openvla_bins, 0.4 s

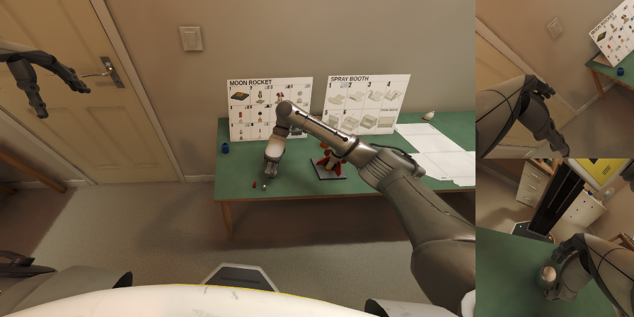R 152 40 684, 0 65 76, -46 68 -57, 59, tips 12 13 134, 26 89 135, 7 88 135, -11 43 71. L -441 -151 405, 0 65 76, -9 75 -65, 104, tips 9 10 133, 25 -112 135, 7 -113 135, -11 -113 131. Base. Camera 592, 0 -65 -76

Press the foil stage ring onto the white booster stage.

129 141 141 128 128 128 146 128 128 128 128 128 128 128 128 128 128 128 128 128 128 128 128 128 128 255 128 128 128 128 128 128 128 128 128 128 128 128 128 128 128
